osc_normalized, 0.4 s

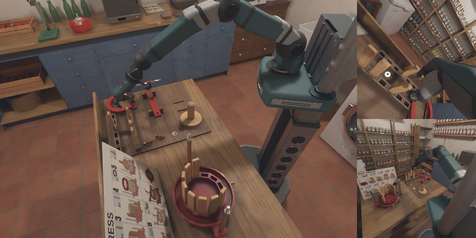R 740 258 173, 8 -13 -99, 85 52 0, 22, tips 15 21 124, 15 73 126, 6 44 74. Base. Camera 330 876 774, 18 -68 -71, -98 -21 -5

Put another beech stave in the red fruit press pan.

[0.006, 0.001, -0.208, -0.004, 0.003, -0.003, 0.54, 0.000, 0.000, 0.000, 0.000, 0.000, 0.000, 0.000, 0.000, 0.000, 0.000, 0.000, 0.000]
